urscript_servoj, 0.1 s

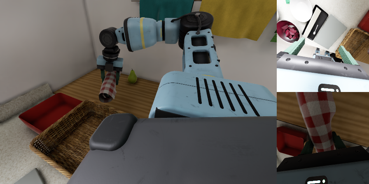R joints 22 111 -7 101 111 -74 78, 406 -543 1070, 13 4 -99, -93 -34 -14, 56. L joints 153 16 -95 60 124 -115 50, 484 123 1355, 0 0 -100, 0 -100 0, 110. Torso joints 458. Base. Head -72 36. Camera 109 -83 1389, 25 -77 -59, -95 -31 0
servoj([0.3879, 1.9313, -0.1195, 1.7630, 1.9320, -1.2913, 1.3582]) # right
rq_move(125) # right
servoj([2.6671, 0.2774, -1.6606, 1.0438, 2.1622, -2.0094, 0.8727]) # left
rq_move(0) # left
set_torso([0.458])
set_base([0.000, 0.000, 0.0000])
set_head([-1.2563, 0.6295])

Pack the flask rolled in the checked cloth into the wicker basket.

servoj([0.4222, 1.9379, -0.1246, 1.8379, 1.9441, -1.3234, 1.2844]) # right
rq_move(149) # right
servoj([2.6652, 0.2798, -1.6611, 1.0475, 2.1621, -2.0074, 0.8733]) # left
set_base([0.000, 0.000, -0.0001])
